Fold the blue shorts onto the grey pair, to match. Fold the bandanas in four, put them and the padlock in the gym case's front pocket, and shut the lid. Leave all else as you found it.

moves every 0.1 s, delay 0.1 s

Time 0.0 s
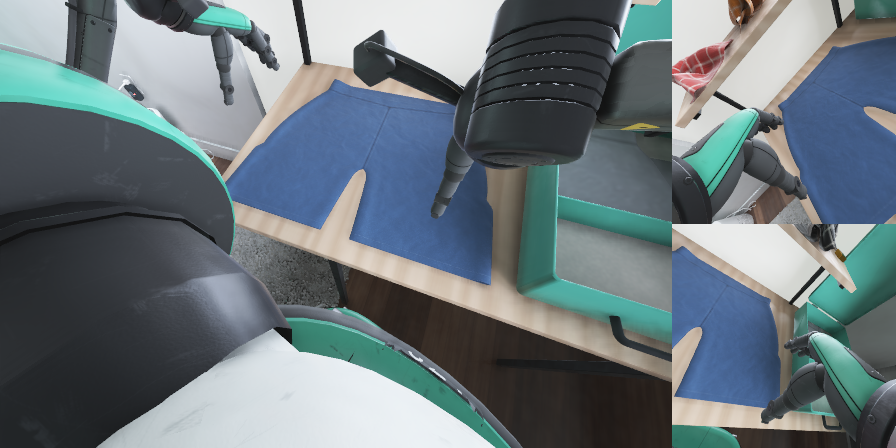C562 R532568302500600500560500580096t515488623i521606624m504606625r487607622l472604602e594513246 L451569364499600500440500420096t515512623i521394624m504394625r487393622l472396602e398570289 E537557

hold
E491497
E469491
E437481
E403471
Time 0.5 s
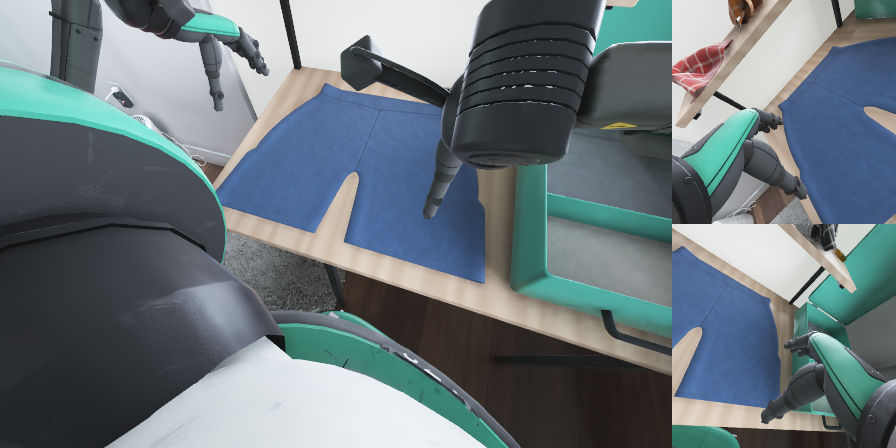C562 R528568304500600500555500584096t515488623i521606624m504606625r487607622l472604602e593514251 L443569360499600500445500417096t515512623i521394624m504394625r487393622l472396602e395571283 E533556

E375463
E356458
E350456
E357458
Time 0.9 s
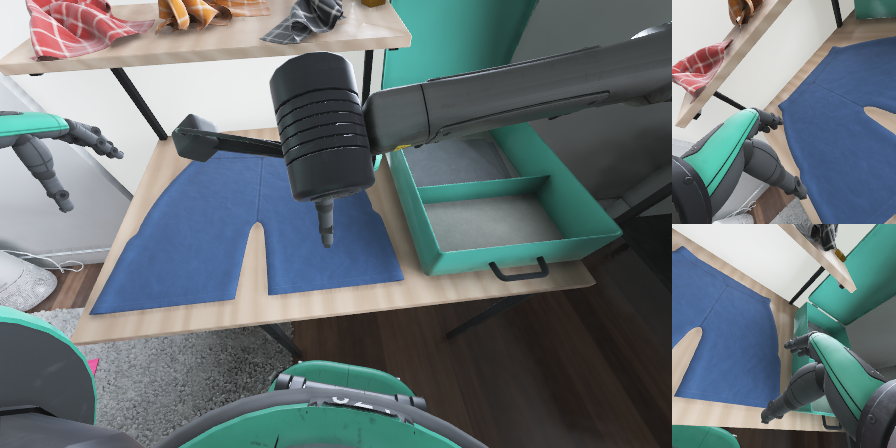C555 R489571307500600500508500600096t515488623i521606624m504606625r487607622l472604602e572516293 L388572316499600500492500400096t515512623i521394624m504394625r487393622l472396602e383573224 E504547

E376463
E407472
E443483
hold
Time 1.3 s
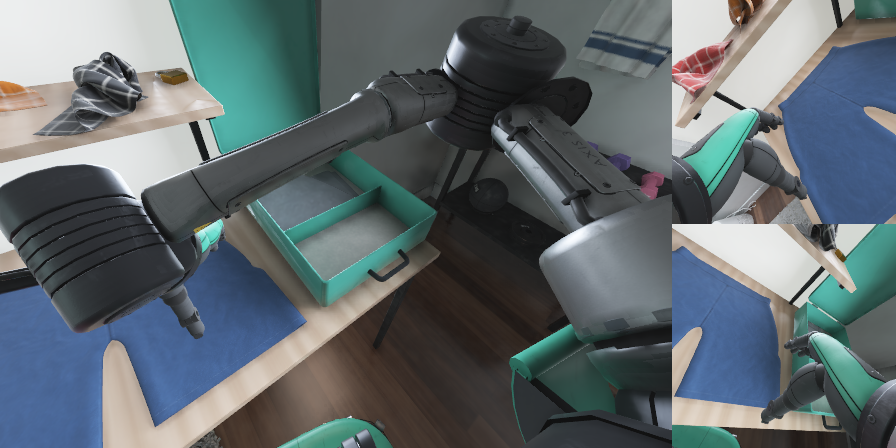C545 R453574292500600500459500591096t515488623i521606624m504606625r487607622l472604602e532519319 L360575251499600500541500409096t515512623i521394624m504394625r487393622l472396602e399576168 E475538

hold
hold
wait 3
E502499
E518493
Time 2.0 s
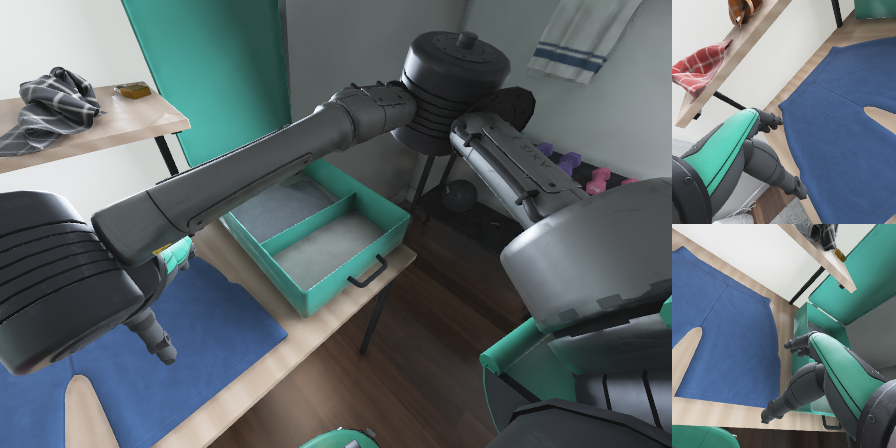C544 R449575289500600500453500588096t515488623i521606624m504606625r487607622l472604602e526520321 L359576242499600500546500411096t515512623i521394624m504394625r487393622l472396602e403577162 E471537

E547482
E583469
E612458
E628453
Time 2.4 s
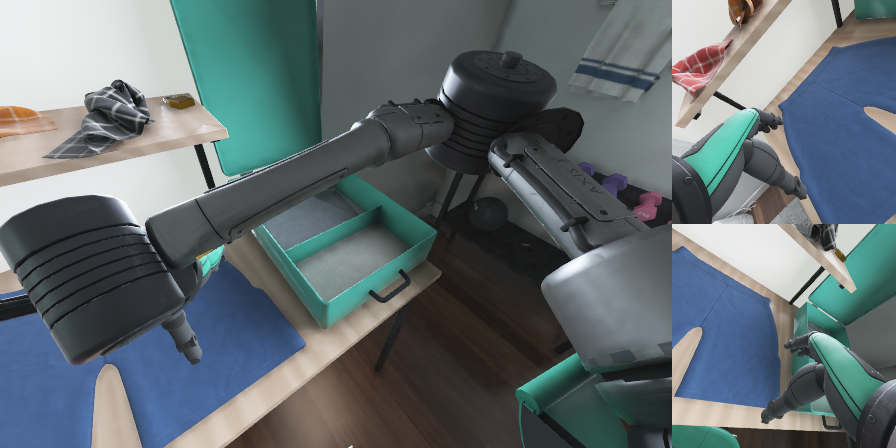C541 R459576295500600500467500594096t515488623i521606624m504606625r487607622l472604602e540521315 L362577262499600500533500406096t515512623i521394624m504394625r487393622l472396602e395578176 E480534

E626453
E606460
E572473
hold
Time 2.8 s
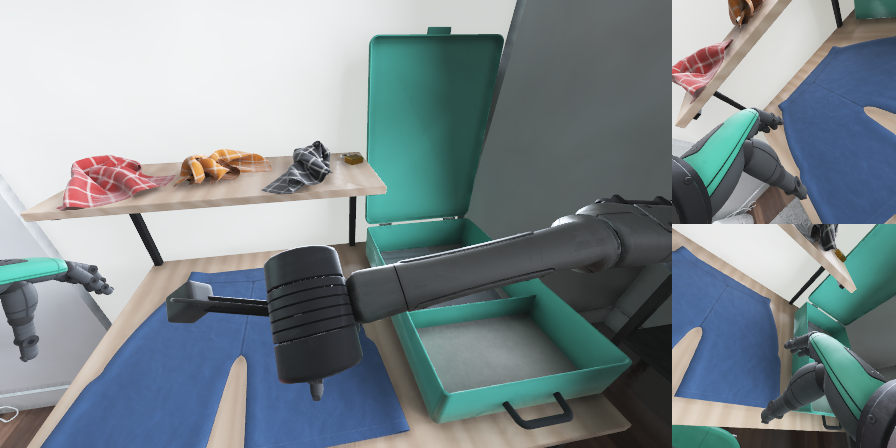C531 R496580303500600500517500598096t515488623i521606624m504606625r487607622l472604602e577525281 L396581321499600500482500402096t515512623i521394624m504394625r487393622l472396602e382582231 E509523

hold
hold
hold
hold
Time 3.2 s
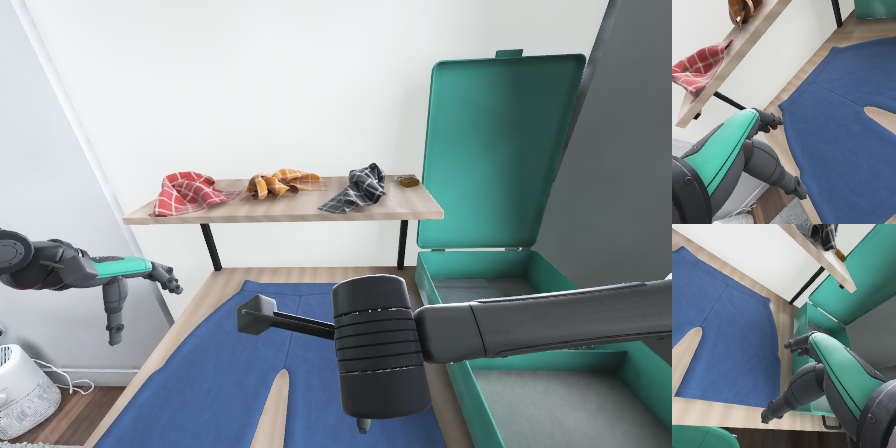C528 R507581302500600500530500595096t515488623i521606624m504606625r487607622l472604602e584526269 L410582333499600500470500405096t515512623i521394624m504394625r487393622l472396602e384583245 E517520

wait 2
E488507
E462523
E431541
E410554
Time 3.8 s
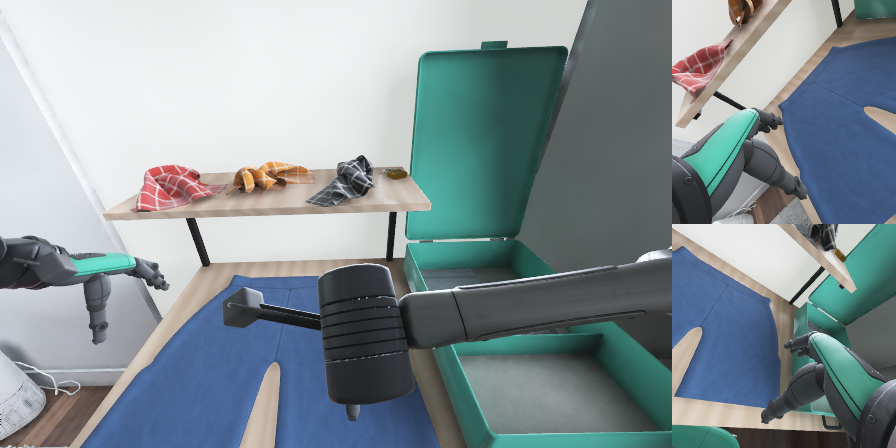C530 R501580303500600500523500597096t515488623i521606624m504606625r487607622l472604602e580525276 L402581327499600500477500403096t515512623i521394624m504394625r487393622l472396602e383582237 E513523

E410553
E433540
hold
hold
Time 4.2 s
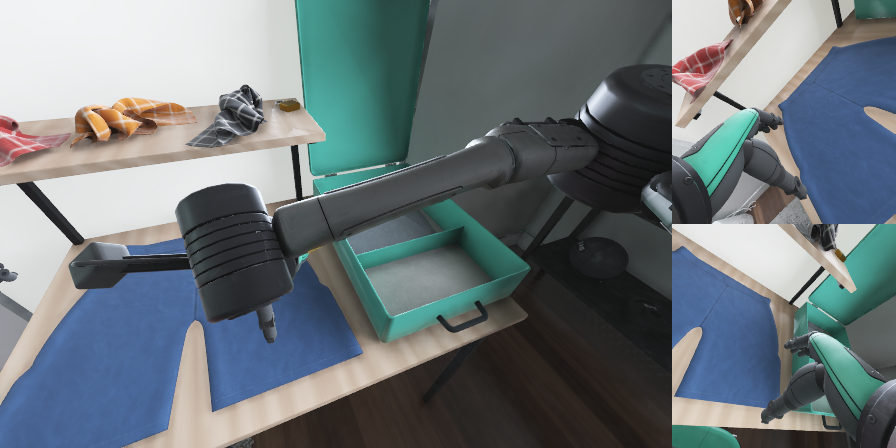C542 R475575302500600500489500599096t515488623i521606624m504606625r487607622l472604602e559520303 L374576291499600500511500401096t515512623i521394624m504394625r487393622l472396602e386577200 E493534

hold
hold
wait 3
E510499
E530496
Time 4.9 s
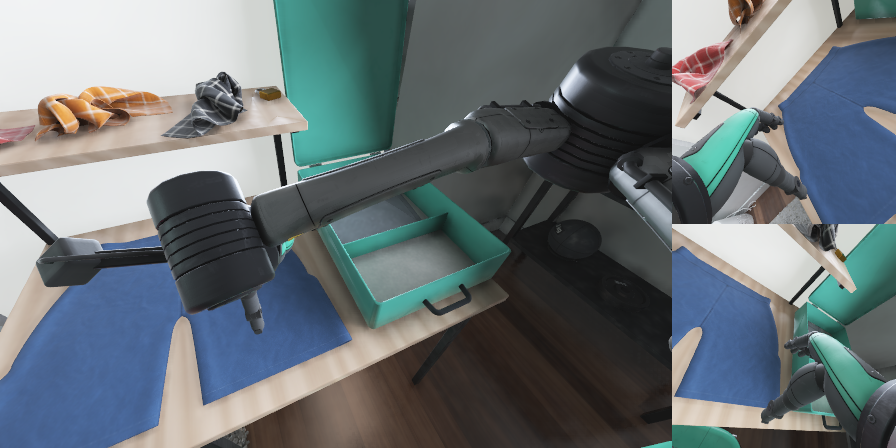C543 R473575301500600500486500599096t515488623i521606624m504606625r487607622l472604602e556520305 L372576287499600500514500401096t515512623i521394624m504394625r487393622l472396602e386577197 E491536

E561493
E593489
E622486
E644483
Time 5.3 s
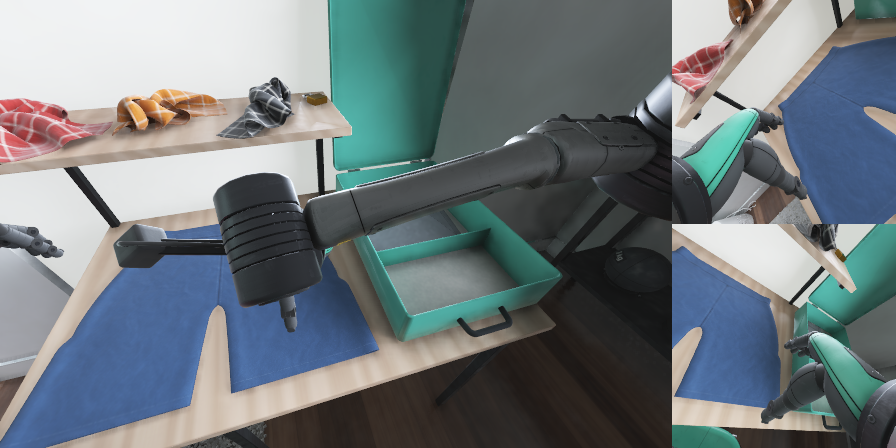C542 R487575304500600500505500600096t515488623i521606624m504606625r487607622l472604602e570520292 L386576310499600500494500400096t515512623i521394624m504394625r487393622l472396602e383577219 E503534

E658481
E662481
E657482
E641484
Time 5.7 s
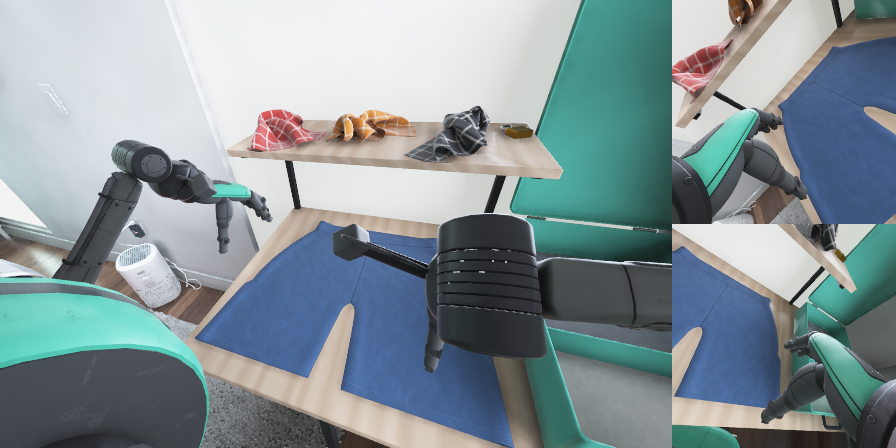C536 R534577294500600500563500578096t515488623i521606624m504606625r487607622l472604602e594522236 L455578359499600500437500422096t515512623i521394624m504394625r487393622l472396602e399579286 E539530

E618486
E587490
E552494
hold
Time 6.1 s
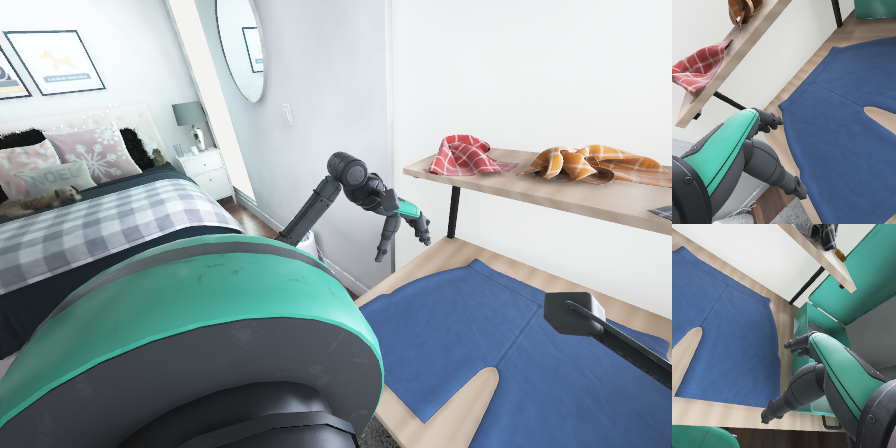C529 R563580265500600500594500534096t515488623i521606624m504606625r487607622l472604602e584525184 L529581361500600501406500466096t515512623i521394624m504394625r487393622l472396602e443582327 E569526

hold
hold
hold
hold
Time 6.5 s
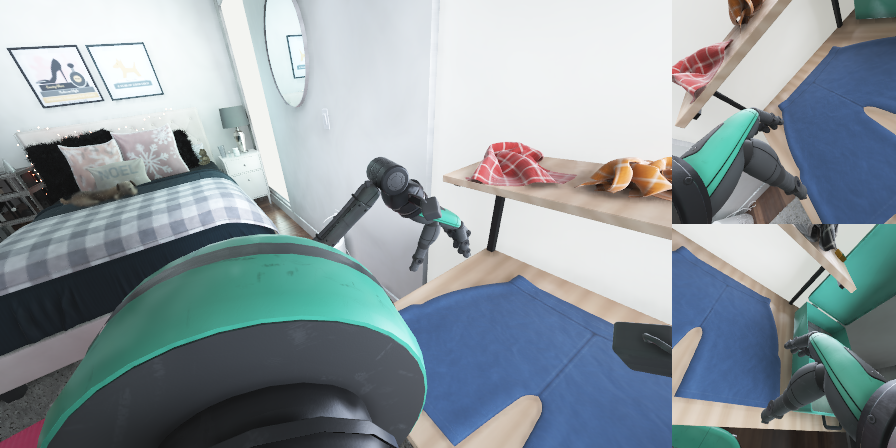C528 R566580259500600500597500526096t515488623i521606624m504606625r487607622l472604602e580526176 L540581357500600501403500474096t515512623i521394624m504394625r487393622l472396602e452583332 E574526

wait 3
B500500501
hold
B500500501
B500501502
B500501504
B501502506
B501503508
B501504510
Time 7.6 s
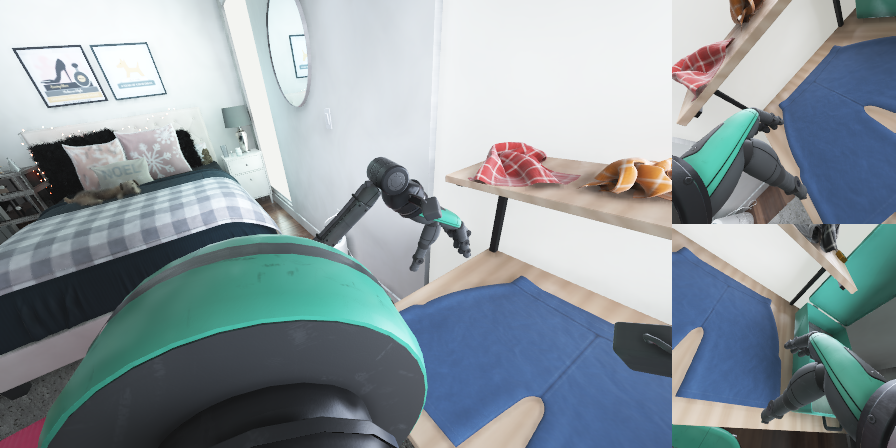C528 R566580259500600500597500526096t515488623i521606624m504606625r487607622l472604602e580526177 L540581357500600501403500474096t515512623i521394624m504394625r487393622l472396602e452583332 E574526

B500505512
B499506514
B498507517
B495509523
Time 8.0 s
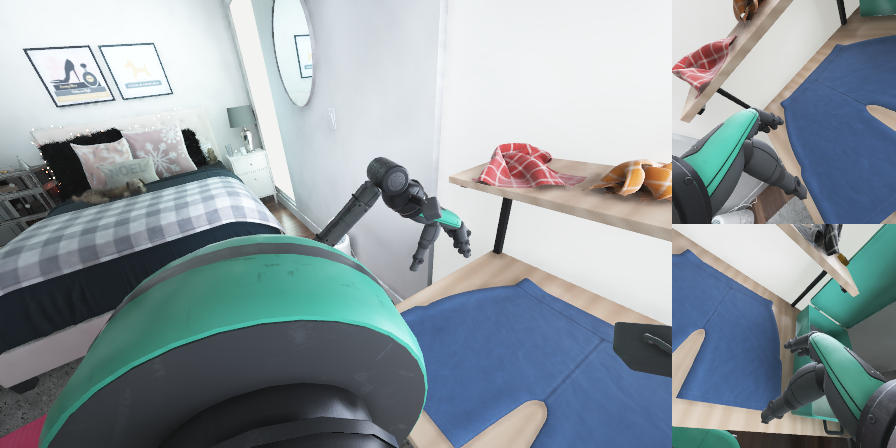C527 R566580259500600501597500526096t515488623i521606624m504606625r487607622l472604602e581526177 L540581358500600501403500474096t515512623i521394624m504394625r487393622l472396602e453583332 E574526

B494510526
B491512530
B490514534
B488516539
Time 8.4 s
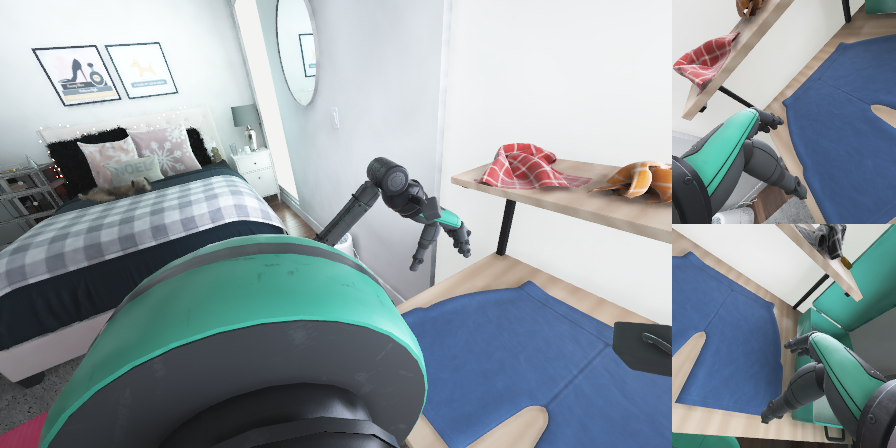C528 R566580259500600500597500526096t515488623i521606624m504606625r487607622l472604602e580526177 L540581358500600501403500474096t515512623i521394624m504394625r487393622l472396602e453583332 E574526

B485518543
B483520546
B479522550
B476524554
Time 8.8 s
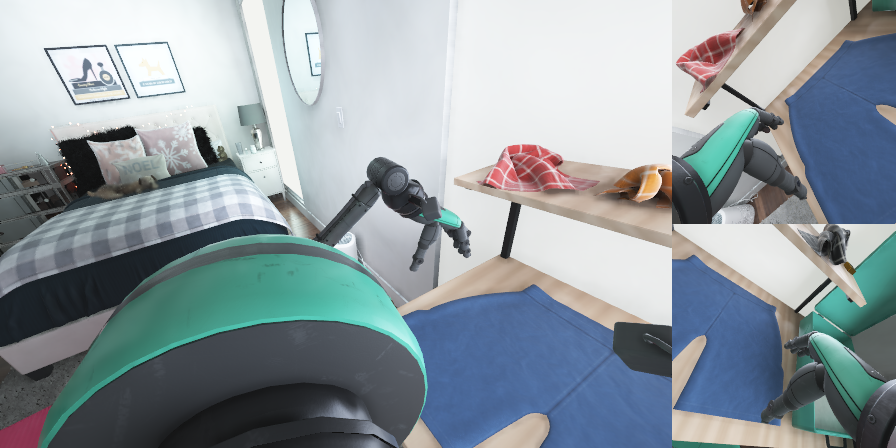C528 R566580259500600500597500526096t515488623i521606624m504606625r487607622l472604602e580526177 L540581358500600501403500474096t515512623i521394624m504394625r487393622l472396602e452583332 E574526

B472526558
B468529562
B464531566
B462533568
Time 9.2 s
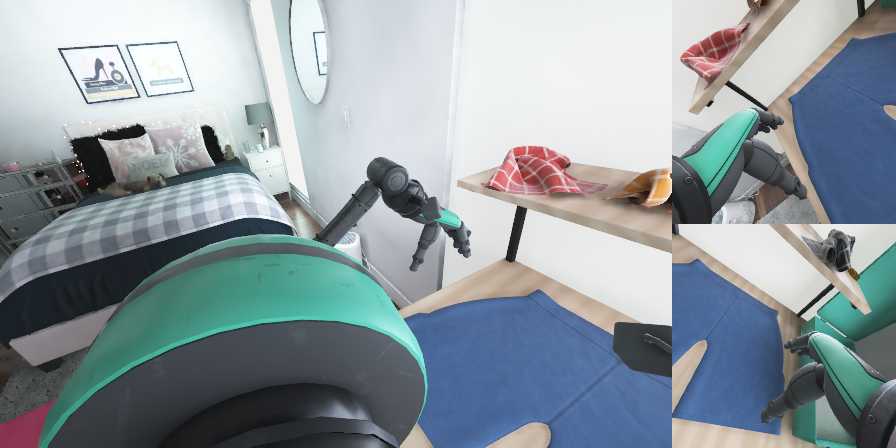C528 R566580259500600500597500526096t515488623i521606624m504606625r487607622l472604602e580526177 L540581358500600501403500474096t515512623i521394624m504394625r487393622l472396602e452583332 E574526

L498499500 B462536570
B462539571
B498501497
B491503486
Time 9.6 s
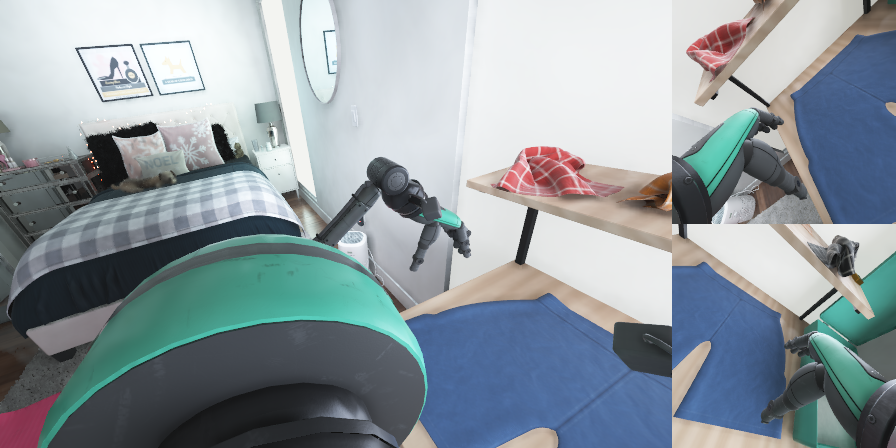C528 R566580259500600500597500526096t515488623i521606624m504606625r487607622l472604602e581526177 L540581358500600501403500474096t515512623i521394624m504394625r487393622l472396602e453583332 E574526

B485506476
hold
hold
hold
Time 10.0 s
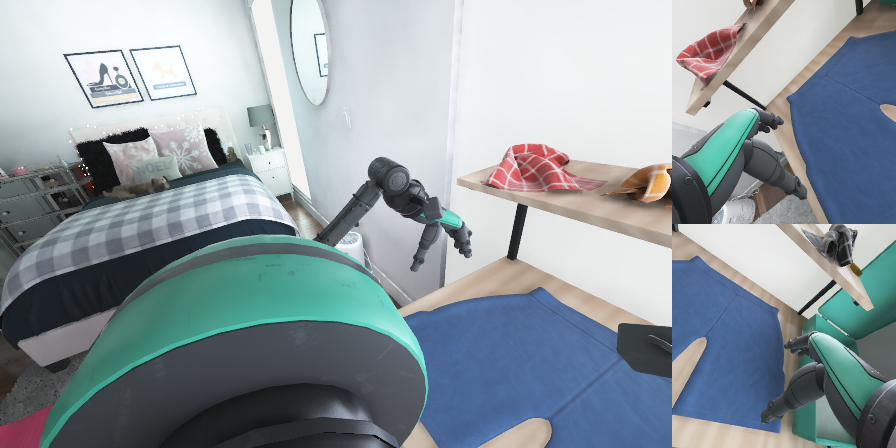C527 R566580259500600501597500526096t515488623i521606624m504606625r487607622l472604602e580526177 L540581357499600501403500474096t515512623i521394624m504394625r487393622l472396602e453582333 E575526

hold
hold
hold
hold
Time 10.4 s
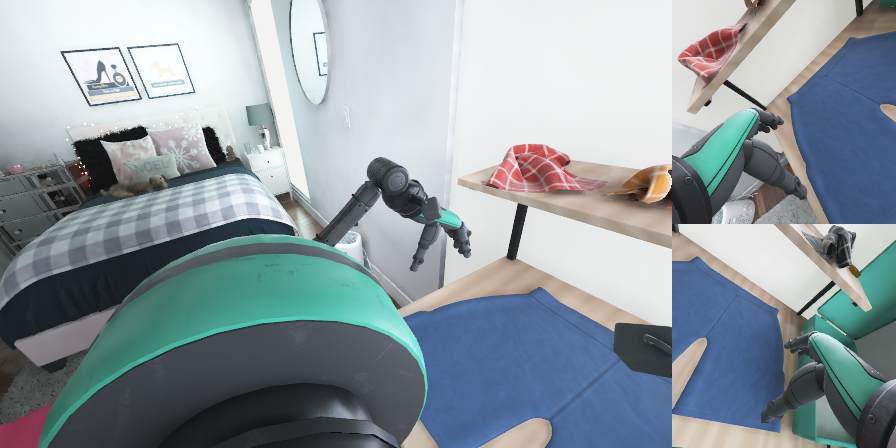C527 R565581259499600501597501526096t515488623i521606624m504606625r487607622l472604602e578526177 L540581358499600501403499474096t515512623i521394624m504394625r487393622l472396602e450582333 E575526

hold
hold
hold
hold
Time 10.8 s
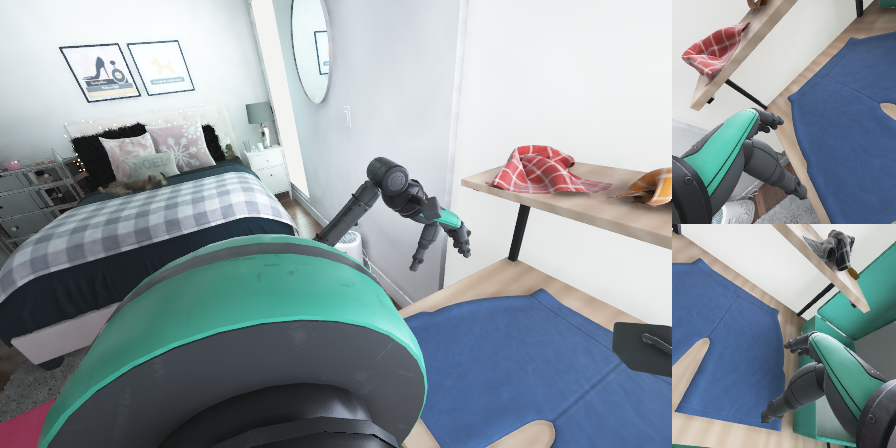C528 R566580259500600500597500526096t515488623i521606624m504606625r487607622l472604602e580526177 L540581358500600501403500474096t515512623i521394624m504394625r487393622l472396602e453583332 E574526

hold
R498499501
hold
hold
